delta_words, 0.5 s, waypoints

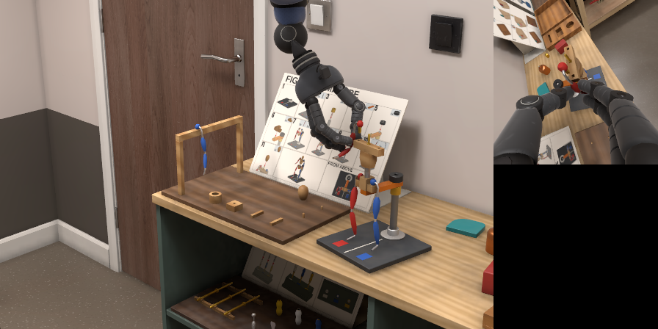R 222 570 1682, 48 77 -42, -87 37 -31, 10, tips 0 -14 176, 15 12 178, -15 24 179. Base. Camera 825, 0 35 94, 100 1 0

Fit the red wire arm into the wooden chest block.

R left 1 down 5 cw 1 tipright 1 close 10t500504499i500493497m500500501 B500500500
